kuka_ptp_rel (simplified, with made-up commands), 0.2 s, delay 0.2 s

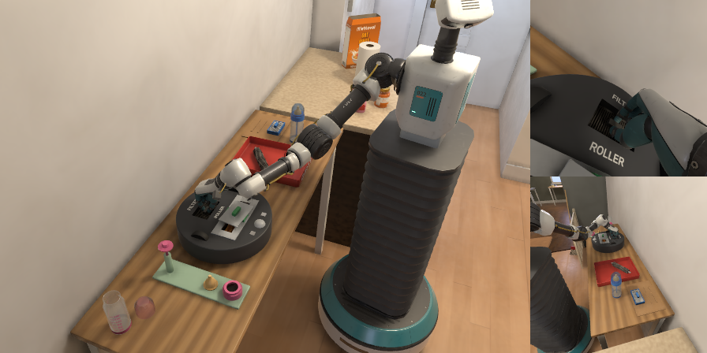R joints 46 20 40 -24 -72 72, 568 -543 74, 1 -6 -100, 18 -98 6, 0, tips 16 37 124, 16 57 125, 6 43 71, -10 41 63, -21 40 56. Torso joints 424. Base. Camera 1420 232 1126, -66 -42 -62, -54 84 1

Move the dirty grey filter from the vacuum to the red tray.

PTP_REL {A1 0.12, A2 0.50, A3 3.63, A4 0.76, A5 -3.28, A6 -1.87}
SET_middle({middle_x -0.1, middle_y 0.2, middle_z -1.7})
SET_ring({ring_x 0.0, ring_y 0.0, ring_z -1.0})
SET_little({little_x -0.2, little_y 0.0, little_z -1.2})
